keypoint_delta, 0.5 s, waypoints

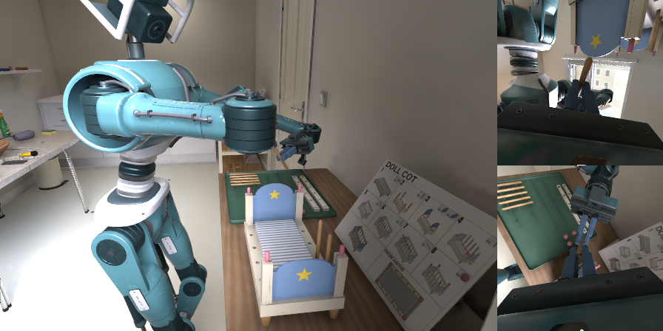R 71 251 861, 48 73 49, 87 -44 -21, 9. L 110 304 890, -63 18 -75, 73 -20 -66, 8. Base. Camera 1352, 0 35 94, 100 0 0

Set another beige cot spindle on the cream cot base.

R500499500507496496493503500 L501500501513496488487504512
